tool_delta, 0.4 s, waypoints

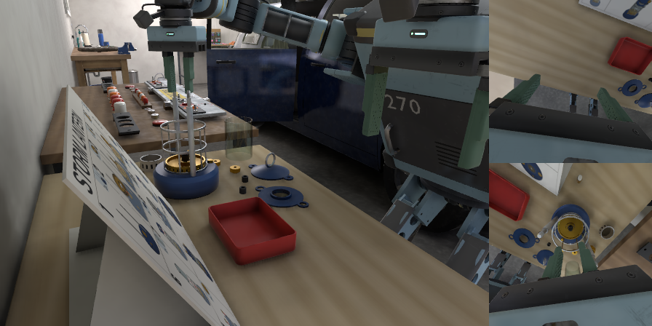R -137 116 745, 0 100 1, -94 0 34, 31. L 185 111 359, 0 100 0, -48 0 88, 110. Base. Camera 349, 0 36 93, 100 0 0

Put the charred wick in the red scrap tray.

R500500651 L500500500 B500500500
